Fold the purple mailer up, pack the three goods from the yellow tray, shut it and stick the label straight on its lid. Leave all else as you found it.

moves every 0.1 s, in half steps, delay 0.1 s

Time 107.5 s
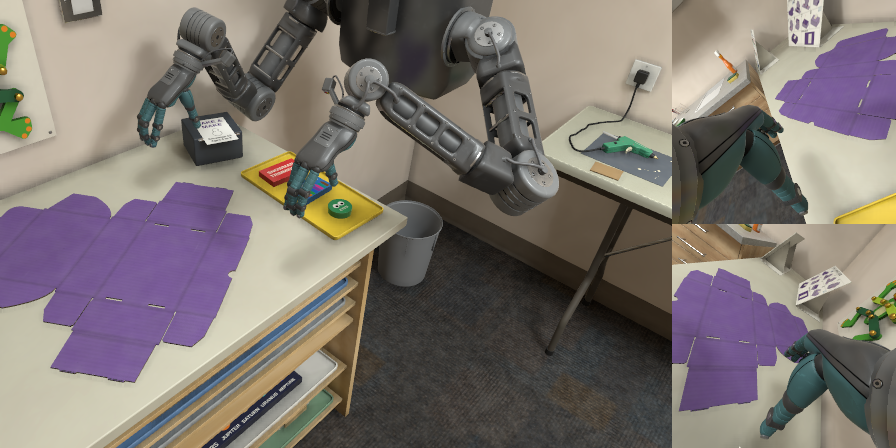C538 R427653522500600500434500425096t515488623i521606624m504606625r487607622e458668602 L503647465500600500566500575096t515512623i521394624m504394625r487393622e601639472

hold
B500504499
B500513497
B500526494
B500539491
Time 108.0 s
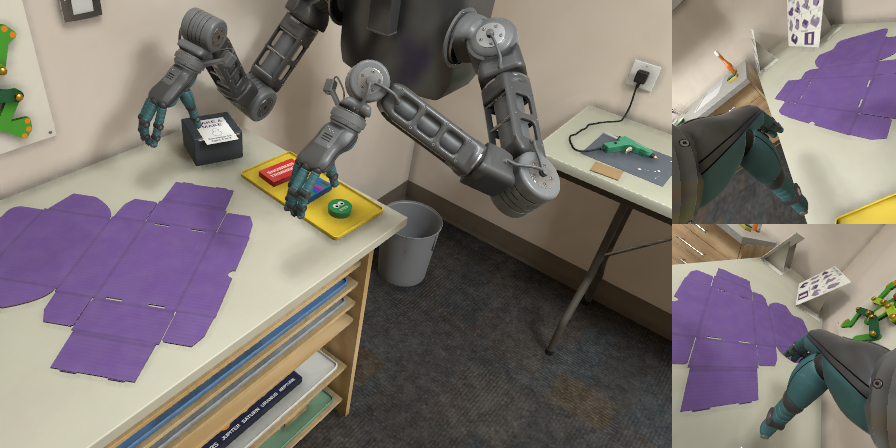C538 R430653520500600500433500425096t515488623i521606624m504606625r487607622e462668599 L505647463500600500566500575096t515512623i521394624m504394625r487393622e603639469

B499551488
B499559486
B498565485
B497567485
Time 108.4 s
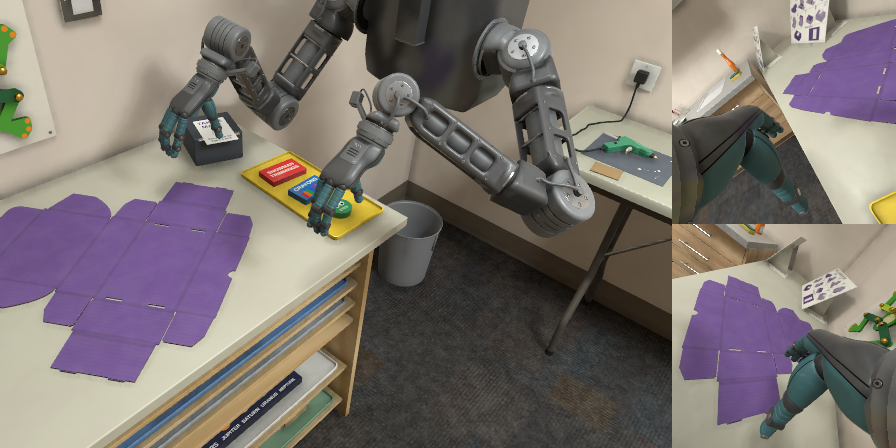C538 R443653511500600500431500428096t515488623i521606624m504606625r487607622e474668591 L517647452501600500569500573096t515512623i521394624m504394625r487393622e612639457

B497566485
B497562486
B496556487
B496547489
